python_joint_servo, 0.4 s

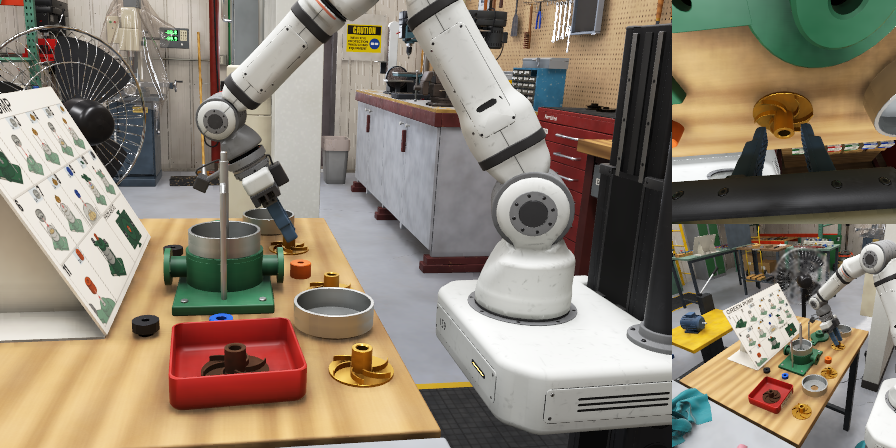R joints 22 25 109 -11 73 -16, 428 -183 35, -50 0 -87, 0 -100 0, 36. Torso joints 370. Camera 516 869 319, -16 -96 -25, -99 15 3
arm.servo_j([0.379, 0.435, 1.907, -0.187, 1.279, -0.278])
arm.gripper.move(0.036)
torso.move(0.370)

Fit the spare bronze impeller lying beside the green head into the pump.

arm.servo_j([0.379, 0.446, 1.909, -0.189, 1.268, -0.274])
arm.gripper.move(0.000)
